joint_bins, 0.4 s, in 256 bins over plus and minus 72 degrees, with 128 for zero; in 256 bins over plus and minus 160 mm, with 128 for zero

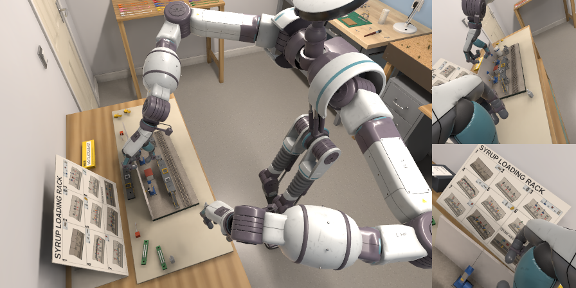R joints 110 30 -112 100 57 -52 73, 750 12 1037, 0 3 -100, 97 24 0, 19, tips 24 31 134, 25 86 136, 9 55 93. L joints 39 79 -26 112 105 -66 -43, 541 400 1081, 0 0 -100, -42 91 0, 51, tips 22 -22 153, 30 -93 155, 6 -94 155. Torso joints 543. Base. Camera 686 809 1958, -21 -64 -74, -95 31 -1

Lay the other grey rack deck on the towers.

127 118 130 122 128 97 167 40 128 128 128 128 128 128 128 128 128 128 128 128 128 128 128 128 109 128 128 128 128 128 128 128 128 128 128 128 128 128
